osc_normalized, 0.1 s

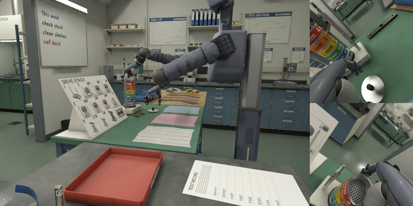R 650 -53 1034, 0 0 -100, 100 -1 0, 74, tips 15 2 125, 24 90 126, 6 91 125, -10 43 56, -22 42 51. L 493 -101 884, 0 0 -100, -100 0 0, 74, tips 15 -3 124, 23 -92 125, 6 -92 125, -10 -40 66, -22 -39 59. Base. Camera 118 1311 1150, 25 -95 -18, -97 -25 1

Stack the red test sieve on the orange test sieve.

[0.000, 0.000, 0.000, 0.000, 0.000, 0.000, -0.65, 0.000, -0.014, -0.001, 0.001, 0.011, 0.000, 0.000, 0.010, 0.000, 0.000, 0.000, 0.000, 0.000, 0.000, 0.000, 0.001, 0.001, -0.020, 0.000, 0.000, 0.000, -0.09, 0.000, -0.032, -0.001, 0.000, 0.030, -0.002, 0.000, 0.024, 0.000, 0.000, 0.000, 0.000, 0.000, 0.000, 0.000, 0.000, 0.000, 0.000]
